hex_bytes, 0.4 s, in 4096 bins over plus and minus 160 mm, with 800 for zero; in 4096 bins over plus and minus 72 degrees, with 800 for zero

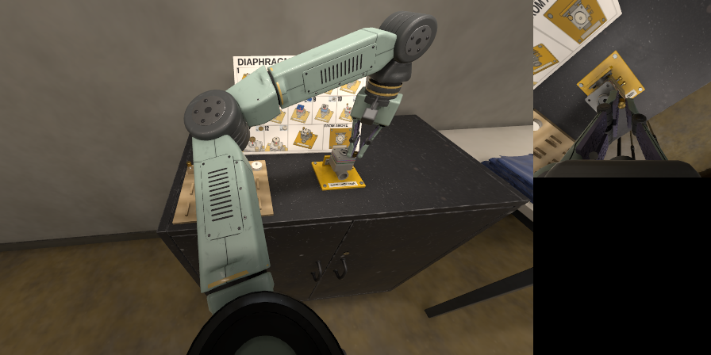R 241 313 418, 0 100 0, 84 0 -54, 10. Camera 422, 0 71 71, 100 0 0

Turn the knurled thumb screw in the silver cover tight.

8008018007F98029F6FFA
